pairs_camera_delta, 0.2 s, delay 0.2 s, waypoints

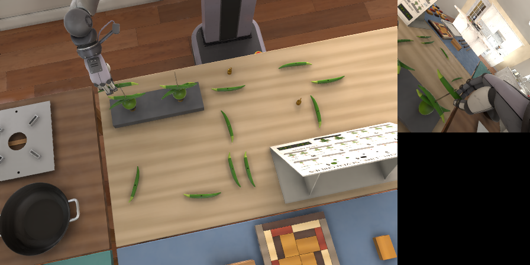R -257 -138 994, 10 34 93, 24 90 -36, 6, tips 13 30 104, 20 49 105, 6 48 105, -8 36 47. Base. Camera 1109, -3 -31 -95

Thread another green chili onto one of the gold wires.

position x=+2 y=+19 z=+59 grip=-6 thumb thumb_x=+2 thumb_y=+14 thumb_z=-5 index index_x=-1 index_y=-7 index_z=-2 middle middle_x=-1 middle_y=-8 middle_z=-4 ring ring_x=+0 ring_y=-1 ring_z=+1 | base forward=+0 left=+0 turn_left=+0.0
